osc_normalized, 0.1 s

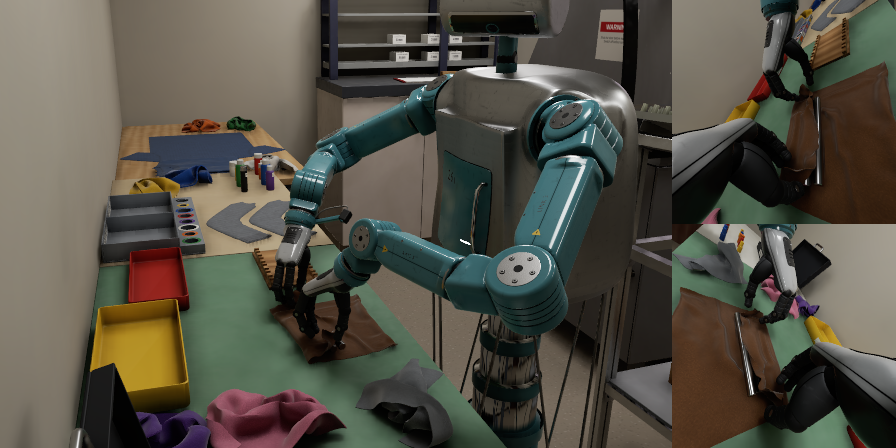R 448 -95 43, 0 0 -100, 65 76 0, 33, tips 15 23 124, 21 71 125, 4 71 125. L 430 78 41, 0 0 -100, -72 70 0, 32, tips 15 -23 125, 21 -70 125, 4 -70 125. Base. Camera 712 1114 589, -27 -91 -31, -96 28 0

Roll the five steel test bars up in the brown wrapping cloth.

[0.000, 0.000, -0.008, 0.000, 0.000, 0.000, 0.33, 0.000, 0.000, 0.000, 0.000, 0.000, 0.000, 0.000, 0.000, 0.000, 0.000, -0.001, -0.007, 0.000, 0.000, 0.000, 0.32, 0.000, 0.000, 0.000, 0.000, 0.000, 0.000, 0.000, 0.000, 0.000, 0.000, 0.000, 0.000]
